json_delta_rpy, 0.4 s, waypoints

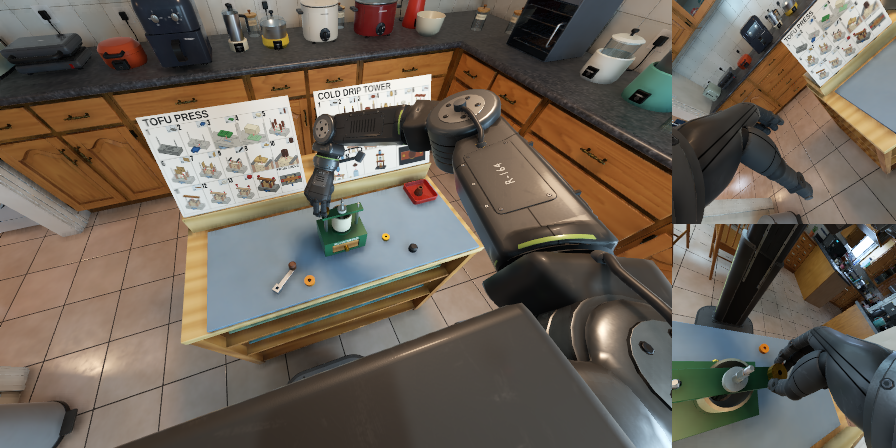R 514 -109 975, 0 0 -100, -79 61 0, 18, tips 14 23 105, 20 53 106, 5 53 105, -8 36 47, -18 35 42. L 326 489 1186, 0 0 -100, -100 0 0, 81, tips 13 10 103, 18 -89 104, 3 -89 105, -11 -90 102, -24 -88 86. Base. Head -17 54. Camera 123 -20 1466, 55 -17 -81, -29 -96 0

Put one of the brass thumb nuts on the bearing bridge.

{"right": {"position": {"x": 0.8, "y": -0.1, "z": -5.0}, "rotation": {"roll": -0.1, "pitch": 0.0, "yaw": -3.0}, "grip": 0.04, "thumb": {"thumb_x": 0.0, "thumb_y": 16.0, "thumb_z": -5.0}, "index": {"index_x": -1.4, "index_y": -9.8, "index_z": -2.8}, "middle": {"middle_x": -0.1, "middle_y": -5.8, "middle_z": -2.2}, "ring": {"ring_x": -0.1, "ring_y": 0.1, "ring_z": -0.1}, "little": {"little_x": 0.3, "little_y": 0.0, "little_z": -0.1}}, "left": {"position": {"x": -0.3, "y": 0.1, "z": 0.1}}, "base": {"forward": 0.1, "left": 0.0, "turn_left": 0.0}}
